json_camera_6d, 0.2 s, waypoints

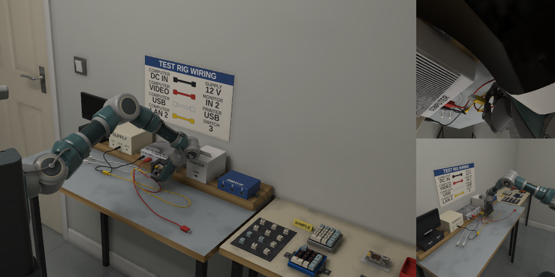R -235 126 1815, -89 -7 44, -1 99 13, 0, tips 14 42 105, 19 55 108, 7 45 63, -10 42 57, -22 41 51. Base. Camera 903, 5 -92 -39
{"arm": {"position": [-0.235, 0.126, 1.815], "rotation": [0.447, -0.117, 0.887, -0.009, 0.991, 0.135], "gripper": 0.000, "thumb": [0.014, 0.042, 0.105], "index": [0.019, 0.055, 0.108], "middle": [0.007, 0.045, 0.063], "ring": [-0.010, 0.042, 0.057], "little": [-0.022, 0.041, 0.051]}, "base": [0.000, 0.000, 0.000]}

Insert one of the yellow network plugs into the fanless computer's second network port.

{"arm": {"position": [-0.230, 0.122, 1.824], "rotation": [0.448, -0.058, 0.892, -0.014, 0.997, 0.072], "gripper": 0.001, "thumb": [0.023, 0.068, 0.081], "index": [0.027, 0.025, 0.081], "middle": [0.007, 0.045, 0.064], "ring": [-0.010, 0.043, 0.057], "little": [-0.021, 0.041, 0.052]}, "base": [0.000, 0.000, -0.001]}
